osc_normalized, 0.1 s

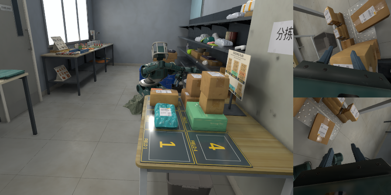R 405 -2 678, 16 -56 -81, 26 -77 58, 56. L 602 73 672, 21 -53 -82, -28 77 -57, 56. Base. Camera 2128 -1490 1307, -80 50 -34, 52 85 3

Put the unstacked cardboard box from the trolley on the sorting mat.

[0.000, 0.000, 0.000, 0.000, 0.000, 0.000, -0.01, 0.000, 0.000, 0.000, 0.000, 0.000, 0.000, -0.03, 0.000, 0.000, 0.084]
